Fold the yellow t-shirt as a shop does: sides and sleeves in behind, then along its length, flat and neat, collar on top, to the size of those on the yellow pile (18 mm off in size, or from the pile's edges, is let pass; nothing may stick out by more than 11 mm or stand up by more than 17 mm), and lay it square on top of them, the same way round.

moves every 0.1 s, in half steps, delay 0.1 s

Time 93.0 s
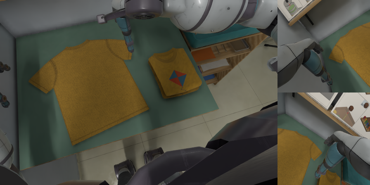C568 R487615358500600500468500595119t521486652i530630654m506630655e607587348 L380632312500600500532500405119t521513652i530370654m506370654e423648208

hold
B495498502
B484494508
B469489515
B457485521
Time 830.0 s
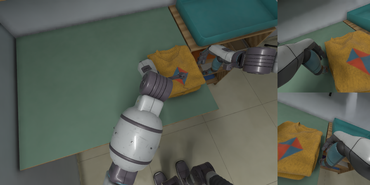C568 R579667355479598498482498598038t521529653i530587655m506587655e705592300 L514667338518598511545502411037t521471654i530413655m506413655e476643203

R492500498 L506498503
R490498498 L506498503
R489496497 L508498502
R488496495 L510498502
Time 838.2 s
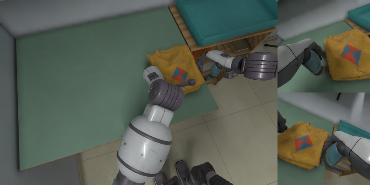C568 R574665346479598495472498596038t522528653i530587655m506587655e705593299 L519666330518598512549501413038t521471653i530413655m506413655e479644198

hold
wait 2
R508500502 L493502499
R517500507 L485502497
R521502509e514480501 L483500498
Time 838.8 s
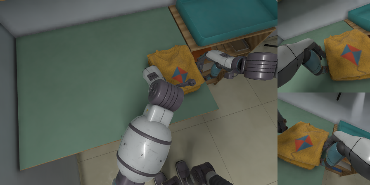C568 R575665346479598495472499596038t522528653i530587655m506587655e706592299 L518666330518598512549501413038t521471653i530413655m506413655e479644197

R522502511 L488498502
R517502511502502499500 L490500510
R508500511502504499500 L492498515
R502502512502508499500 L492500520
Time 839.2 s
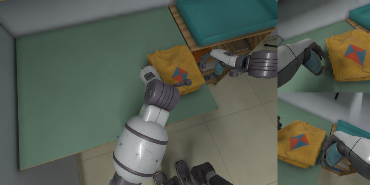C568 R579665348479598496472498596038t522528653i530587655m506587655e708589299 L515666331518598512549501413038t522471653i530413655m506413655e477644197

R497500520503510501500 L491500525501502502500
R494502526503510501500 L490500532
R493502533502510499500 L488498538
R491502539503510501500 L487498539
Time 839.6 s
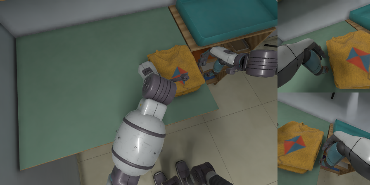C568 R579665352479598499479497598038t522528653i530587655m506587655e707591299 L514666336517598512548502413038t522471653i530413655m506413655e477644202

R489500542503510501500 L486498542500500500500e492492536
R486502542503510501500 L485500540
R486502542503510501500 L485498540
R487504539502510499500e474516516 L488502536500502500500
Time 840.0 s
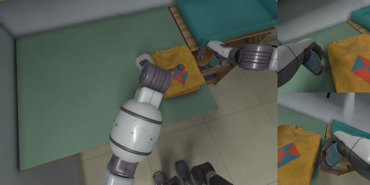C568 R577665361479598502486495599038t522528653i530587655m506587655e702595301 L511665345517598512548502413038t522471653i530413655m506413655e476642210

R488500538504510500500e474512516 L490498532
R488500533503508501500 L492498527
R489502526 L493498522
R490502524502502499500 L500502516
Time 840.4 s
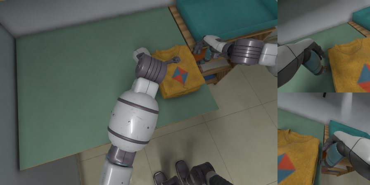C568 R574666370479598505493494600038t522528653i530587655m506587655e696598305 L508665353517598511548502412038t522471653i530413655m506413655e476641217

R491502521 L506500515
R492500518 L509498513
R491500514 L510500510
R492500506 L507502505
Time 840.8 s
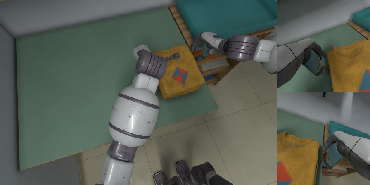C568 R572666375479598506494493600038t522528653i530587655m506587655e693600307 L509666356517598511548502412038t522471653i530413655m506413655e478642220

R494500501
R492500498
R491498496
R491498496
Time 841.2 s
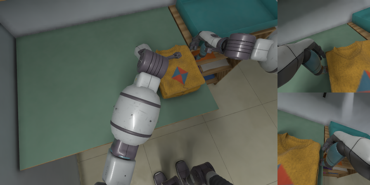C568 R570666375479598506494493600038t522528653i530587655m506587655e692600307 L510666357517598511548502412038t522471653i530413655m506413655e478642220

R489498497
R486496496
R488496495
R489494497
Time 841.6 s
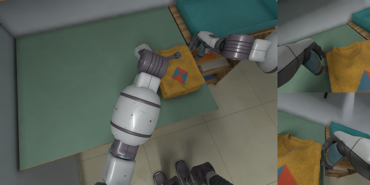C568 R568666374479598506494493600038t522528653i530587655m506587655e690602307 L510666357517598511548502412038t522471653i530413655m506413655e478642220

R489494497
R491494496t502500500
R494496497
R495498498t504500500
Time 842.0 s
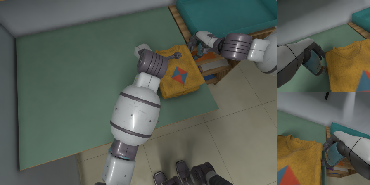C568 R566665373479598506494493600037t519529653i530587655m506587655e689602308 L510666357517598511548502412037t520471653i530413655m506413655e478642220

Rt504499500 L503500501
Rt505499500
Lt503501500
Rt505498501
Rt505498501
R502498499 L497500499t504501501
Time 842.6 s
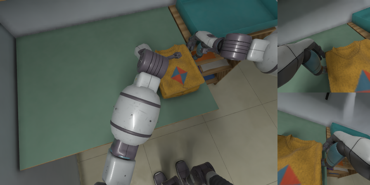C568 R566665373479598506494493600037t520530653i530587655m506587655e688602308 L510666357517598511547502412037t520471653i530413655m506413655e478642220

R513498502 L491500496
R522500507e520482499 L487500493
R528500506498500501500t499500500 L488498490501500497500t500500499
R525500505497498504500t497501500 L493496490502502495500t498499500
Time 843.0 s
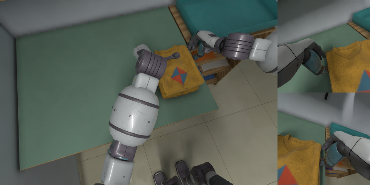C568 R568665374479598506494493600038t524528654i530587655m506587655e690601308 L508666356517598511548502412038t523472654i530413655m506413655e477641219

R523500501495494507500 L497498490502502490500
R521498500492490511500 L500496491503502489500t499500500
R518494500491490514500 L502494490505502488500
R516494496491490514500 L503494485504502486500
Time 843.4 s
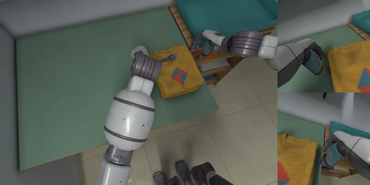C568 R573664374474597501490496599038t522529654i530587655m506587655e697596306 L508665354523596513546500411038t522471654i530413655m506413655e476641216

R516492492493488513500 L505492484504502486500
R513490491493490513500 L503490485502502487500
R510490490492492511500 L503492485503502489500
R509492491494492510500 L503494485503502489500
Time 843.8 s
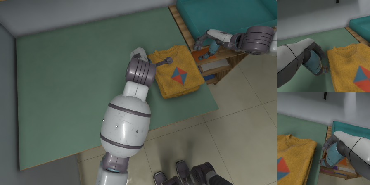C568 R576662372465594494482500598038t522529654i530587655m506587655e703590304 L509663351533593515545498411038t522471653i530413655m506413655e474641211

R507492492496492509500 L504494486502502492500
R505494493495494507500 L503494489502502495500
R503496496
hold
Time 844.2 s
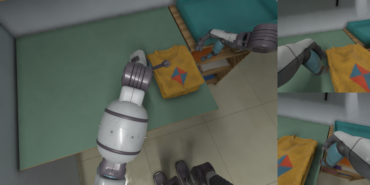C568 R577660370460591488476503597038t522529654i530587655m506587655e707585303 L510661348539591516543498410038t522471653i530413655m506413655e473641206

hold
R496492497501498497500
R494484497502494495500
R490480494503492494500
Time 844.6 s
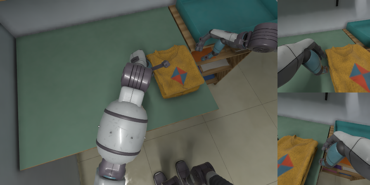C568 R576659370461591487475503597038t522529654i530587655m506587655e707585304 L510661348539591516543497410038t522471653i530413655m506413655e473641206

R489480492503492494500
R486482491502490492500
R483486489504488491500
R475490484504488491500
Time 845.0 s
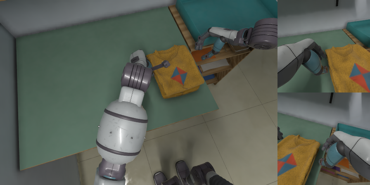C568 R575656368466593487470502595038t522529654i530587655m506587655e706584305 L510661348539591516543498410038t522471653i530413655m506413655e473641206

R470492478503488489500
R465494473505486488500e476506522
R463494472506486490500 L500500500
R465498473503486489500
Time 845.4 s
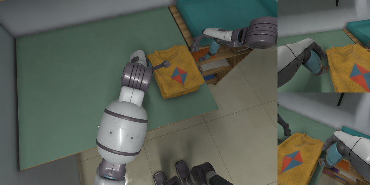C568 R568654363476596488459501591038t522529654i530587655m506587655e700586310 L510661348539591516543498410038t522471653i530413655m506413655e473641206

R472498477503486489500
R479498482504488491500
R485500490504490491500
R491510496
